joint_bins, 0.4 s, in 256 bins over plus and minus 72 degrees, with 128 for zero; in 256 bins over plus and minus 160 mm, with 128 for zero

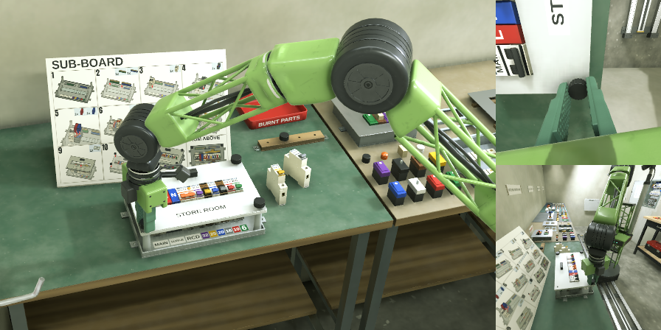R joints -19 46 79 0 55 134, 944 305 77, 0 0 -100, -91 42 0, 23. Torso joints 566. Base. Camera 176 1213 1165, 40 -68 -61, -84 -54 5

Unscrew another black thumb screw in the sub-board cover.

128 128 128 128 128 66 25 128 128 128 128
